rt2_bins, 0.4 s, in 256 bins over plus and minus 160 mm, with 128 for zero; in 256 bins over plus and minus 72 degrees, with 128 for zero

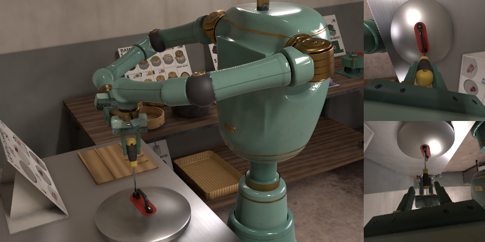R 440 -267 268, 9 87 -48, -99 2 -16, 50. L 452 -109 228, 0 0 -100, 93 -37 0, 33. Base. Camera 874 1126 913, -40 -82 -41, -89 46 -3

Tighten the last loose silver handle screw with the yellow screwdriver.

0 128 128 128 128 128 128 140 127 128 126 128 128 104 255 128 128 128
